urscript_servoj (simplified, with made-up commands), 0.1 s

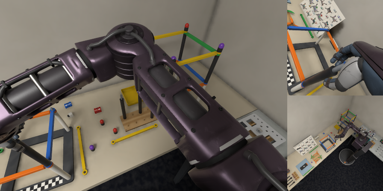R joints 103 -5 -95 103 63 -74 84, 402 213 1125, 1 2 -100, 86 51 2, 34, tips 12 16 104, 20 62 106, 5 62 105, -8 34 52, -18 33 48. Torso joints 759. Base. Head -23 47. Camera 125 -31 1480, 63 -26 -73, -39 -92 0
servoj([1.7892, -0.0855, -1.6543, 1.7953, 1.0972, -1.2929, 1.4700])
rq_move(147)
set_thumb([0.012, 0.016, 0.104])
set_index([0.020, 0.062, 0.106])
set_middle([0.005, 0.062, 0.105])
set_ring([-0.008, 0.034, 0.052])
set_little([-0.018, 0.033, 0.048])
set_torso([0.759])
set_base([0.000, 0.000, 0.0000])
set_head([-0.3986, 0.8212])

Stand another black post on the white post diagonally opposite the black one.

servoj([1.8961, -0.0586, -1.6390, 1.7893, 1.2038, -1.2715, 1.4425])
rq_move(146)
set_thumb([0.013, 0.016, 0.104])
set_index([0.020, 0.063, 0.106])
set_ring([-0.008, 0.034, 0.054])
set_head([-0.3986, 0.8232])
